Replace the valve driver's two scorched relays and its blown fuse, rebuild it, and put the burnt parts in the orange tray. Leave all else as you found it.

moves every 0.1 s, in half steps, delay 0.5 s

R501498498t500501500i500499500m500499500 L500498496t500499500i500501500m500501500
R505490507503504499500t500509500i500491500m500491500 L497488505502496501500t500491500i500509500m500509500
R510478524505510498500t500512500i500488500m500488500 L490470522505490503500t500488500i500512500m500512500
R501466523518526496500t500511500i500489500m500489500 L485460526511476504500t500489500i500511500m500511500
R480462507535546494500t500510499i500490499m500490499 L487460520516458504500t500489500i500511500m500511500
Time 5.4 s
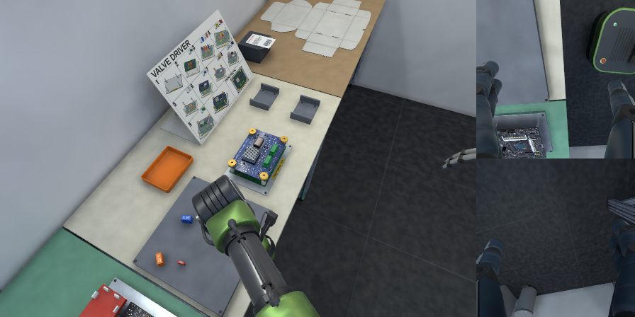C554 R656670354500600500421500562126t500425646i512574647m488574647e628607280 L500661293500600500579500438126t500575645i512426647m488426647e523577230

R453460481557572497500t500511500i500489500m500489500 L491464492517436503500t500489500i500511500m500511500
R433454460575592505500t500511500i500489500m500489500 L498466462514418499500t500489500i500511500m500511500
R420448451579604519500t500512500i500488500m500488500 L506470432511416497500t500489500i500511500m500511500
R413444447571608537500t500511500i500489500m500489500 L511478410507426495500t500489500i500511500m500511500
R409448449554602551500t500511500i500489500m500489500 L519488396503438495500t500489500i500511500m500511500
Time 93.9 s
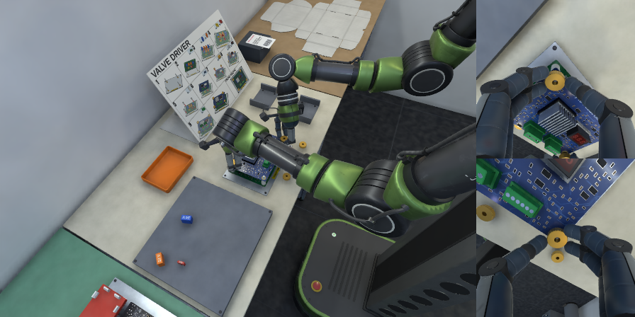C554 R528675398500600501482499598020t500481645i512519647m488518646e608608393 L485675375500600499480501598021t500520645i512483646m488482647e556607306

R498508499502640505500 L505508498499640497500
R497510498502618505500 L505510498499618497500
R497508498502578505500 L505508498499578497500
L504502497499542497500
hold
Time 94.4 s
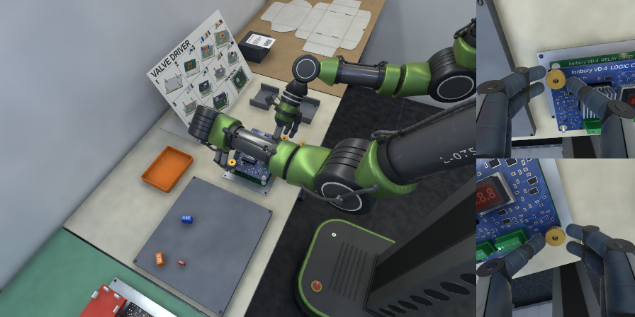C554 R529675398503600501574498568025t500479645i512521647m488520646e624610389 L485675375499600500572501569025t500522645i512480646m488479647e542600314

hold
hold
hold
Rt500506500i500495500m500494501 L502498501500496500500t500494500i500505500m500506499
R500498500499496502500m500491501 L502498501499494502500t500490500
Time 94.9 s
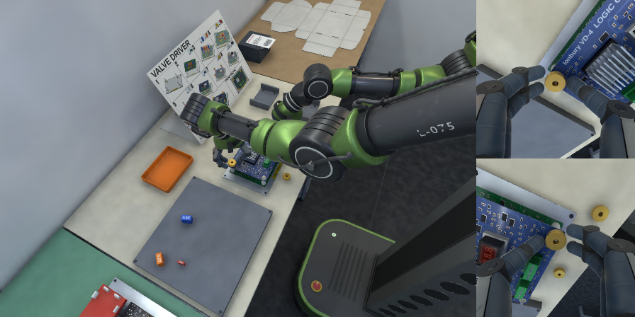C554 R528676398501600500600499503026t500477646i512521647m488521646e631610387 L485676375500600500600500505026t500522645i512479646m488479647e533592324

Rt500506500i500495500m500495500 L502498501499494502500t500494500m500506499
R501498498500488500500t500501500i500494500m500494500 L501498498499488502500t500501500i500505500m500505500
R503498499500458500500t500504498i500497499m500496498 L500498500500458500500t500497498i500502499m500502499
R503498499500422500500t500511495i500493497m500491496 L500500500500422500500t500489496i500507498m500506498
R501498498500388500500t500516493i500490495m500489495 L502500501500388500500t500482493i500510496m500510496
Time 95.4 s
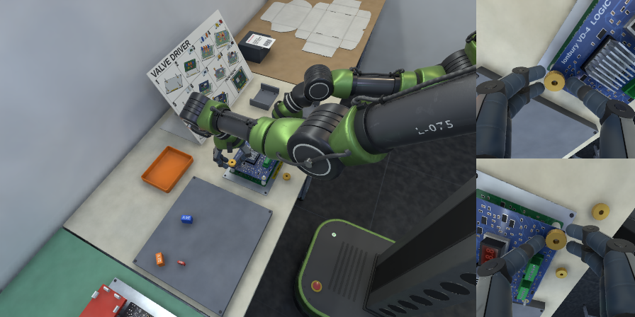C554 R528676398500600500600500501022t500480646i512520647m488519647e631610387 L486676375500600500600500503022t500520645i512481647m488481647e532591325

R502498497500368500500i500491496m500490496 L500498500502368501500t500481492i500511495m500511495
R502498497499356502500t500517493i500491497m500490496 L500498500502356501500i500510496m500511496
R502496497497350501500t500518493i500490497m500488496 L498498499502350501500m500511496
R502496497497348501500i500490496 L498496499502348501500t500483493
R504496497497348501500i500489496 L499496497502348501500
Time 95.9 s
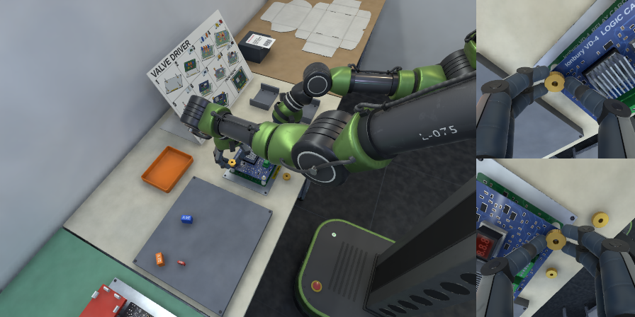C554 R528676398501600500597499526015t500482645i512515646m488513646e630610387 L486676375500600499596501529015t500517645i512485646m488485646e534593322

R503496499498350499500m500487495 L499498497503350502500
R503498499497354498500 L499498497503356502500
R503496499497384496500 L500496500504386505500
R504496497497426496500 L500496500503428504500
hold
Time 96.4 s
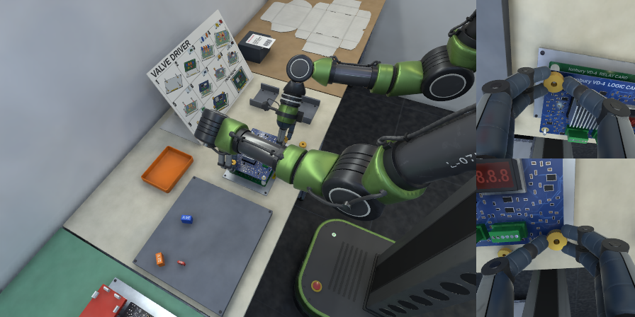C554 R528676398500600501533499594013t500484645i512515646m488513647e618610390 L485676376501600498530502595013t500516645i512486646m488485646e547603311

hold
Li500511496m500513495
hold
Rt500515494 Lt500486494
R501496498500502500500t500507497i500494498m500493498 L503496499502502501500t500493497i500505498m500506498
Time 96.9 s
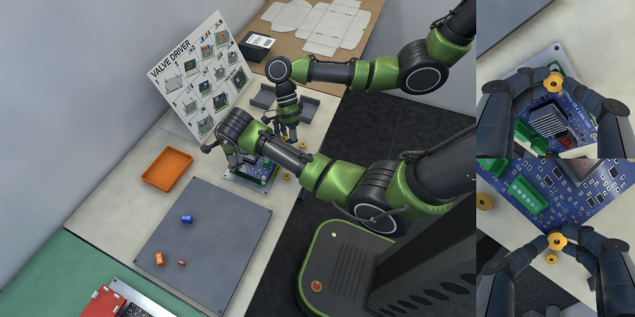C554 R528676398500600500456500590013t500484645i512515646m488513647e604607393 L485676376501600500453501588013t500515645i512485646m488485646e558607305

R501496498500506500500t500499500i500500501m500500501 L503496499500506500500t500501500i500499500m500499500
R501492498502536501500t500498500i500501500m500502500 L504492497500534500500t500502500i500498500m500498500
R501486498502576501500t500497500i500503500m500503500 L504486497500574500500t500503500i500498500m500497500
R501486498500614500500t500497500i500504499m500503499 L504486497500612500500t500503500i500497500m500497500
R501488498500636500500t500497500i500504499m500503499 L503488499500636500500m500497500
R501494498500646500500i500502500 L502492501503648499500
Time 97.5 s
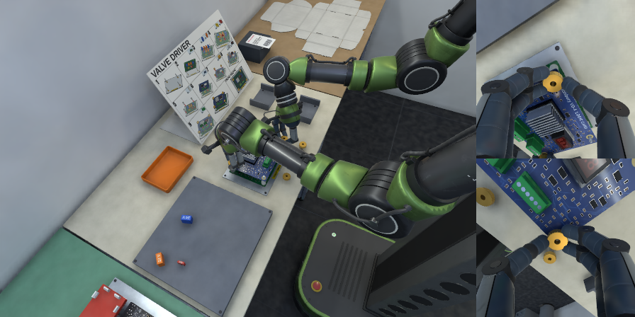C554 R528676398500600499453501588014t500484645i512516646m488514647e603607393 L485676376501600500451500587014t500516645i512484646m488484646e559607305

R501496498499650502500i500501500m500504500 L502494501503652499500
R501498498499652502500t500499500 L502496501504652497500
R500498500499652502500m500502500 L502496501501652498500t500501500
R500502500500646504500 L503500499499646497500i500499500
R500508500502638505500 L504506497499638497500t500502500
